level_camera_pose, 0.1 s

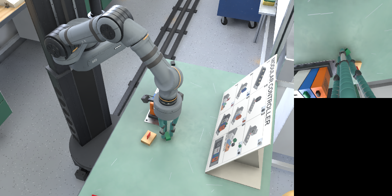R 53 915 653, 0 100 0, 27 0 -96, 22. Camera 934, -2 74 68, 100 3 0
R513729413500600500527500404022

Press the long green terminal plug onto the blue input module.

R515727414500600500527500404000
